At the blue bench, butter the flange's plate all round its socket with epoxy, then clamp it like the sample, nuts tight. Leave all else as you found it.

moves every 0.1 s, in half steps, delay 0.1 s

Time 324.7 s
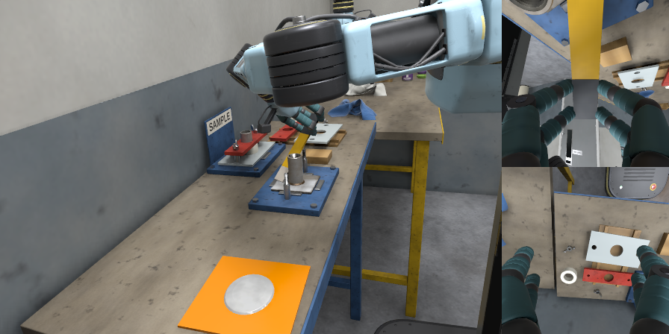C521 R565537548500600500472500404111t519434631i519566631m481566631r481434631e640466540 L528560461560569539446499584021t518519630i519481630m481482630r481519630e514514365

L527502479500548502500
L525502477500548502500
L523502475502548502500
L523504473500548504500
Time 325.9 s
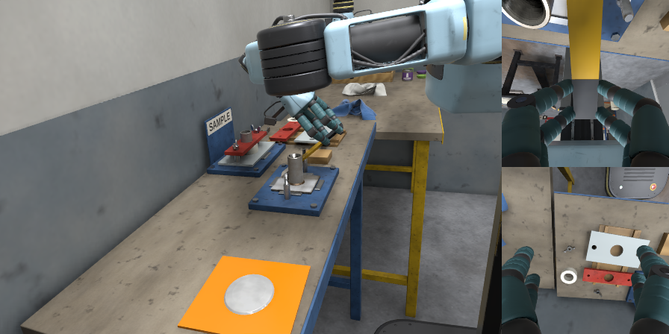C521 R565537548500600500472500404111t519434631i519566631m481566631r481434631e640466540 L537563446564575484524499597021t518519630i519481630m481482630r481519630e513514379

L540506458502528504500e499488488
L550504460502520504500e501494478
L556502465e501502480
L559500471e501502482
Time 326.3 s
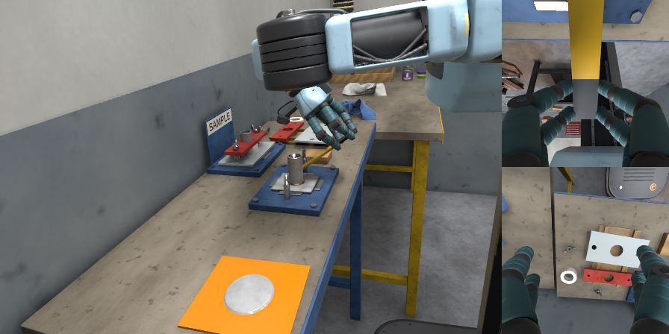C521 R565537548500600500472500404111t519434631i519566631m481566631r481434631e640465540 L544563440559578477537499593021t518519630i519481630m481482630r481519630e513512376

L559500473
L553498475
L535500472
L513500469
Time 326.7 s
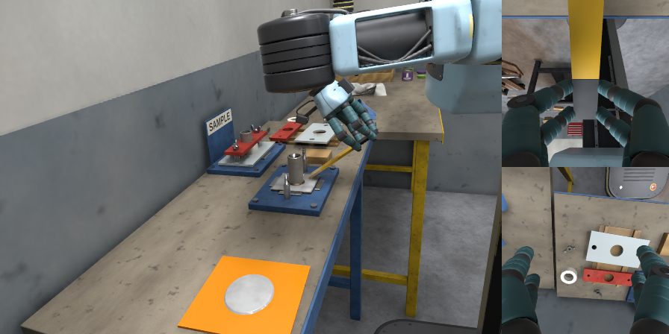C521 R565537548500600500472500404111t519434631i519566631m481566631r481434631e640466540 L553563435558578477538499593021t518519630i519481630m481481630r481519630e513512372

L496500468
L491500470
L495500488
L504500508498500498500
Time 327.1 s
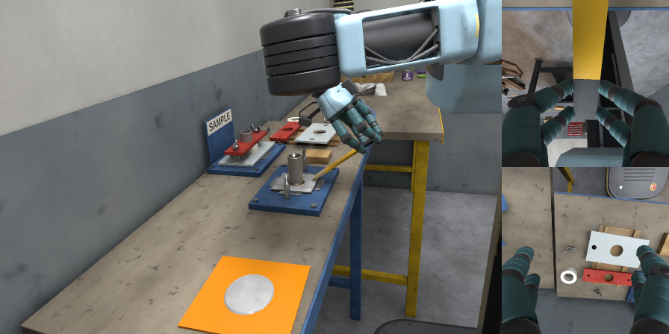C521 R566537548500600500472500404111t519434631i519566631m481566631r481434631e640466540 L552563431559578477538499593021t518520630i519482630m481481630r481519630e513512368

L511500524i500527487m500533480
L509500530
L489500529
L465500526
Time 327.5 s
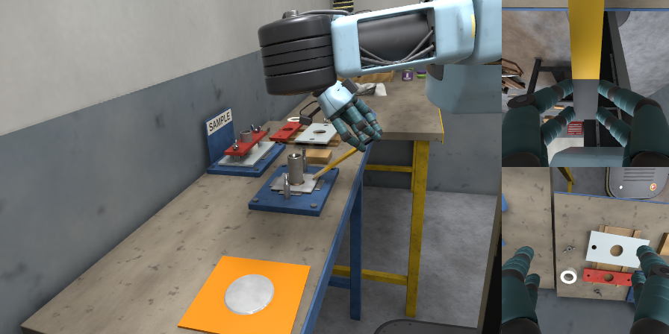C521 R565537548500600500472500404111t519434631i519566631m481566631r481434631e640466540 L553563436559577476538500593021t518519630i519481630m481482630r481519630e513512373

L445502523
L437502523
L437502523
L443502521
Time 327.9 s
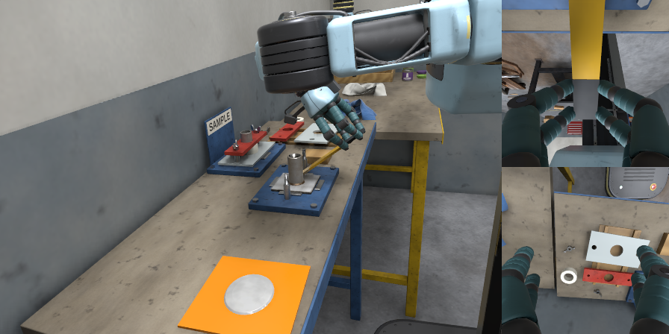C521 R565537548500600500472500404111t519434631i519566631m481566631r481434631e640466540 L544563440559577476538499593021t518519630i519482630m481482630r481519630e513513376

L461502514
hold
L494500498
hold
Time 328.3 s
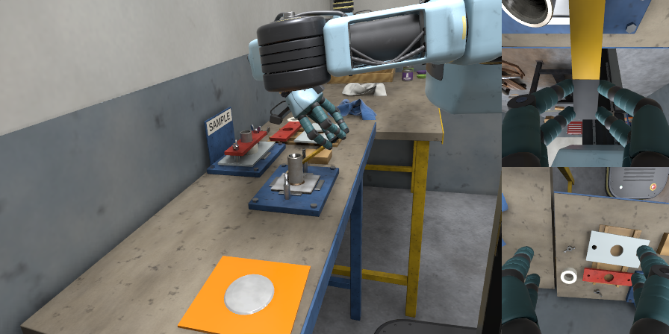C521 R565537548500600500472500404111t519434631i519566631m481566631r481434631e640466540 L538563443559577476538499593021t518519630i519482630m481482630r481519630e512513380

hold
L502482498
L500460498
L500426502496494502500
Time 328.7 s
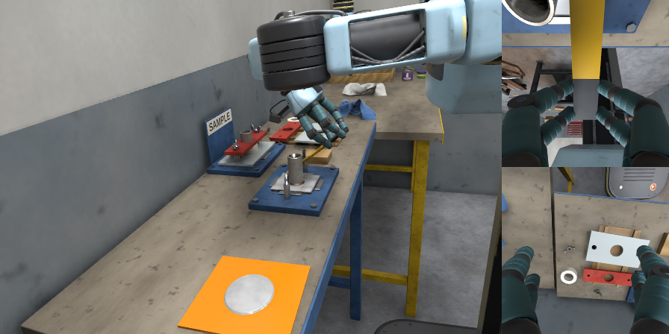C521 R565538548500600500472500404111t519434631i519566631m481566631r481434631e640466540 L537561443559577476538499593022t518519630i519481630m481482630r481519630e512512379

L498408508490484506500e500446506
L495420518481468515500
L491448528471454523500
L488478537465442530500
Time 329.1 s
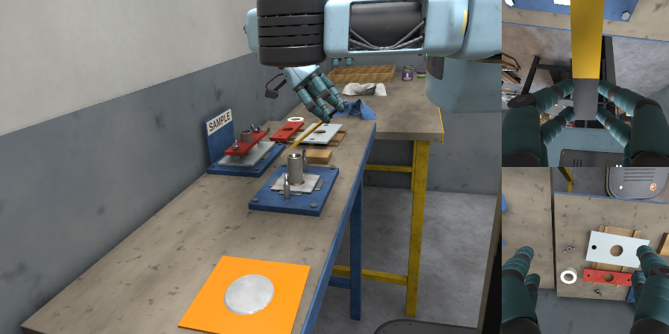C521 R566537548500600500472500404111t519434631i519566631m481566631r481434631e640466540 L537548445557579478526508596022t518519630i519481630m481481630r481519630e512505380

L486490541463438532500
L486498539465436532500
L486498539467434530500
L486498539469434529500
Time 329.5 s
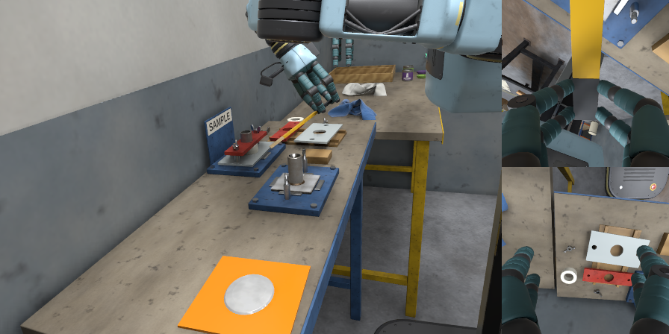C521 R565538548500600500472500404111t519434631i519566631m481566631r481434631e640466540 L534547453549585480481532593022t518519630i519481630m481481630r481519630e514496387

L486498539471432529500
L486498539471432529500
L486498539473430529500
L486498539475430527500
